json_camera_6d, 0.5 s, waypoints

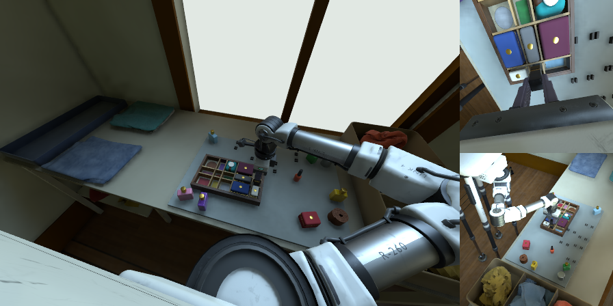R 115 84 611, -1 68 73, 27 -70 66, 23. Base. Camera 620, 0 -68 -74
{"arm": {"position": [0.115, 0.084, 0.611], "rotation": [-0.962, -0.204, 0.183, 0.275, -0.703, 0.656], "gripper": 0.023}, "base": [0.000, 0.000, 0.000]}

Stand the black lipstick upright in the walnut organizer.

{"arm": {"position": [0.114, 0.101, 0.629], "rotation": [-0.962, -0.205, 0.183, 0.275, -0.704, 0.655], "gripper": 0.034}, "base": [0.000, 0.000, 0.000]}
